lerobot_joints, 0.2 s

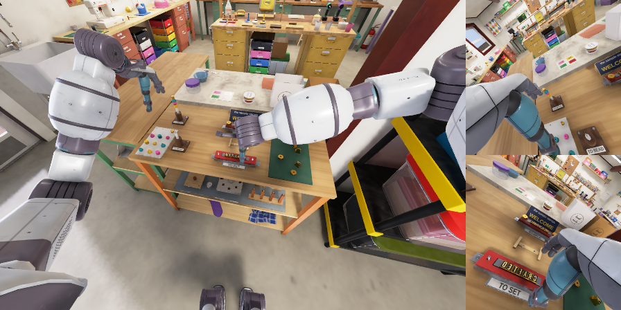R joints 112 30 -118 118 -137 77 -65, 639 -26 927, 1 1 -100, 97 -22 0, 100, tips 22 -4 153, 34 116 154, 9 117 154. L joints 57 38 -10 103 38 -96 16, 763 382 1098, 0 0 -100, -100 0 0, 119, tips 21 13 152, 30 -130 154, 6 -130 154. Torso joints 513. Base. Camera 168 6 1478, 62 4 -79, 6 -100 0
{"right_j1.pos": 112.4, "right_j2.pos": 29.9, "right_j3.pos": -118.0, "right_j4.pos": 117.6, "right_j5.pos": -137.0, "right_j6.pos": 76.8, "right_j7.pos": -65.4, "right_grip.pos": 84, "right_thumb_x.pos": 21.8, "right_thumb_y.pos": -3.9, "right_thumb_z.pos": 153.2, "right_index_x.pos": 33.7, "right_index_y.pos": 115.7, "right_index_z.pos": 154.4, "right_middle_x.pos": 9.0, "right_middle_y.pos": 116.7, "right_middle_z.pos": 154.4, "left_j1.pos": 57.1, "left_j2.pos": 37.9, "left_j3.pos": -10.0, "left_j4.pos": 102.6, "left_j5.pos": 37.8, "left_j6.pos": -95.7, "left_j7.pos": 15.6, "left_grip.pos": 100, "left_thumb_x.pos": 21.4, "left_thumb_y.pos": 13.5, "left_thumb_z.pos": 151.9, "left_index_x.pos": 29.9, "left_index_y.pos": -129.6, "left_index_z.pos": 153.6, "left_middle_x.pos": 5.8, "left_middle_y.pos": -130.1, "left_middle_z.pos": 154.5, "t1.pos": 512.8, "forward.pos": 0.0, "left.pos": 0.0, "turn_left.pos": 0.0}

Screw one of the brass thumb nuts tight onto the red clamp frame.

{"right_j1.pos": 113.7, "right_j2.pos": 36.2, "right_j3.pos": -119.9, "right_j4.pos": 118.9, "right_j5.pos": -137.4, "right_j6.pos": 74.7, "right_j7.pos": -67.1, "right_grip.pos": 68, "right_thumb_x.pos": 21.8, "right_thumb_y.pos": 7.1, "right_thumb_z.pos": 153.2, "right_index_x.pos": 33.7, "right_index_y.pos": 105.7, "right_index_z.pos": 154.4, "right_middle_x.pos": 9.0, "right_middle_y.pos": 106.7, "right_middle_z.pos": 154.4, "left_j1.pos": 57.1, "left_j2.pos": 37.9, "left_j3.pos": -10.0, "left_j4.pos": 102.7, "left_j5.pos": 37.8, "left_j6.pos": -95.8, "left_j7.pos": 15.7, "left_grip.pos": 100, "left_thumb_x.pos": 21.3, "left_thumb_y.pos": 13.5, "left_thumb_z.pos": 151.9, "left_index_x.pos": 30.0, "left_index_y.pos": -129.6, "left_index_z.pos": 153.6, "left_middle_x.pos": 5.8, "left_middle_y.pos": -130.1, "left_middle_z.pos": 154.5, "t1.pos": 512.8, "forward.pos": -0.1, "left.pos": 0.1, "turn_left.pos": 0.0}
